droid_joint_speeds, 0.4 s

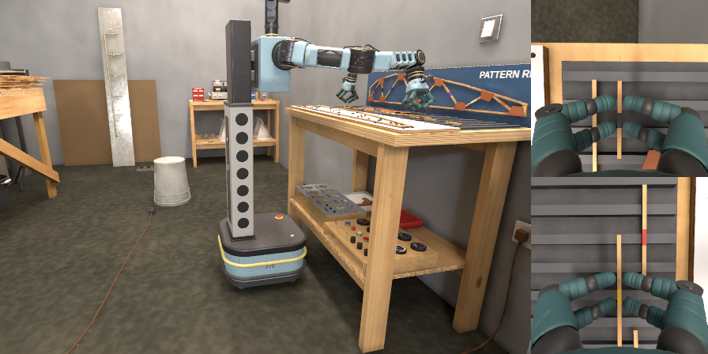R joints 80 40 -76 64 -119 100 19, 590 -382 881, 0 -35 -94, -100 0 0, 7, tips 19 -12 109, 19 11 109, -19 12 109, -19 -12 109. L joints 96 29 -105 65 -97 93 35, 589 274 880, 0 34 -94, 100 0 0, 8, tips 19 12 109, 19 -12 109, -19 -12 109, -19 12 109. Torso joints 620. Base. Camera -354 -1561 998, 23 93 -28, 97 -24 0

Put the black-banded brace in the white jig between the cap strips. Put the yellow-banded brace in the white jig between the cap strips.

[-0.04, -0.01, -0.01, -0.02, -0.01, -0.05, 0.01, 0.94, 0.000, 0.000, 0.000, 0.000, 0.000, 0.000, 0.000, 0.000, 0.000, 0.000, 0.000, 0.000, -0.04, -0.02, -0.01, -0.03, -0.01, -0.04, 0.00, 0.93, 0.000, 0.000, 0.000, 0.000, 0.000, 0.000, 0.000, 0.000, 0.000, 0.000, 0.000, 0.000, 0.000, 0.000, 0.000, 0.000]
